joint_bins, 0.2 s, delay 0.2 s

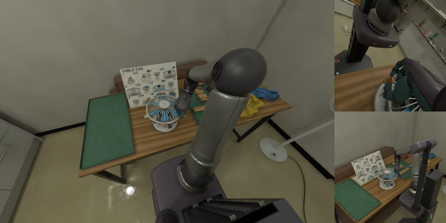R joints 35 23 17 102 11 91 -155, 360 -76 169, -2 3 -100, -70 72 4, 11, tips 18 28 107, 18 63 109, 7 44 64, -10 43 56, -22 42 51. Torso joints 629. Base. Camera 14 131 707, 59 -18 -79, -30 -95 0

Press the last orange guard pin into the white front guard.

141 140 116 113 138 126 139 39 128 128 128 128 128 128 128 127 131 128 128 128 128 127 130 128 128 128 128
